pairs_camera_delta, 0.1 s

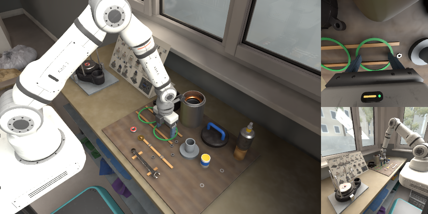R 23 103 1034, 2 73 68, 67 50 -55, 79. Base. Camera 809, -1 -73 -68

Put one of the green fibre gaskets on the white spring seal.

position x=-1 y=-10 z=-8 rotation rx=+0.0 ry=+0.0 rz=+0.1 grip=+4 | base forward=+0 left=+0 turn_left=+0.0
